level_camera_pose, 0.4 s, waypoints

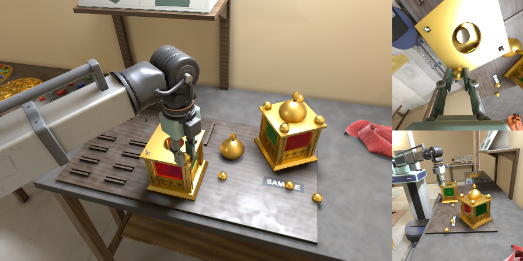R -55 485 452, 0 100 0, 72 0 69, 24. Camera 659, -4 67 74, 100 6 0
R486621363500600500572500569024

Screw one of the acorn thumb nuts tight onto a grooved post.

R486621363500600500596500472014
